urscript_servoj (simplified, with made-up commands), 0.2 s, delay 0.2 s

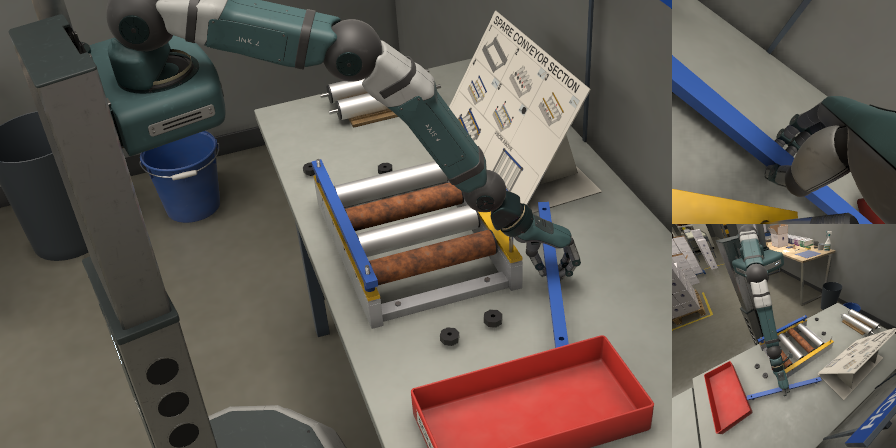R joints 31 99 52 -10 0, 628 -330 37, 3 -2 -100, 85 -53 4, 16, tips 15 33 123, 24 64 125, 5 64 124. Torso joints 936. Base. Camera -205 -1425 1220, 28 75 -60, 89 -44 -12
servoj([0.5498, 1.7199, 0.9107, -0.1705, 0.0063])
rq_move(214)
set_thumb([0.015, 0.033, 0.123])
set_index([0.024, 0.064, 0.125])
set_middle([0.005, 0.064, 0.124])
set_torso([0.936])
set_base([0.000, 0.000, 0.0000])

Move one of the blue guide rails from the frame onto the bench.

servoj([0.5497, 1.7367, 0.8920, -0.1718, 0.0059])
rq_move(196)
set_thumb([0.016, 0.029, 0.124])
set_index([0.024, 0.068, 0.125])
set_middle([0.005, 0.068, 0.125])
set_base([0.000, 0.000, 0.0003])
